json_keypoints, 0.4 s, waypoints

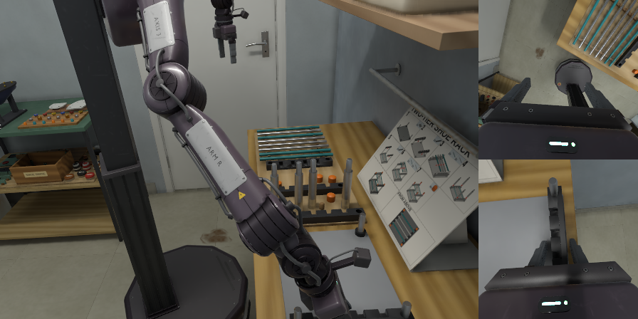R 221 -704 41, 44 -18 -88, -39 -92 0, 44. L 372 242 334, 0 0 -100, 0 -100 0, 110. Base. Camera -86 -1015 634, 30 81 -49, 92 -39 -8
{"right": {"points": [167.4, -682.6, 146.1, 233.1, -674.8, 40.9, 208.2, -734.2, 40.7]}, "left": {"points": [371.9, 242.3, 453.8, 371.7, 177.3, 333.8, 371.6, 307.3, 333.8]}, "base": [0.0, 0.0, 0.000]}

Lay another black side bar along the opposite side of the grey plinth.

{"right": {"points": [173.2, -667.4, 208.0, 238.7, -659.7, 102.7, 213.9, -719.0, 102.6]}, "left": {"points": [371.8, 242.5, 453.8, 371.5, 177.5, 333.8, 371.4, 307.5, 333.8]}, "base": [0.0, -0.1, 0.000]}
